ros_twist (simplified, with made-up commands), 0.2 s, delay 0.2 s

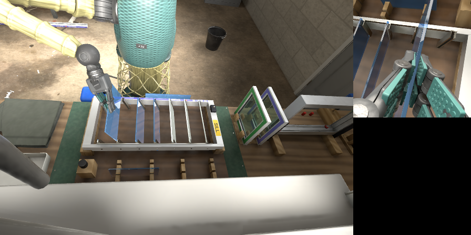R 631 -101 962, 49 33 -81, 6 -94 -35, 5. Base. Camera 1126 93 1648, -56 13 -82, 2 99 15

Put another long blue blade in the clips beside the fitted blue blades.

twist: {linear: {x: 0.014, y: 0.015, z: -0.038}, angular: {x: 0.00, y: 0.00, z: 0.00}}
gripper: {position: 0.000}
cmd_vel: {linear: {x: 0.000, y: 0.000}, angular: {z: 0.00}}
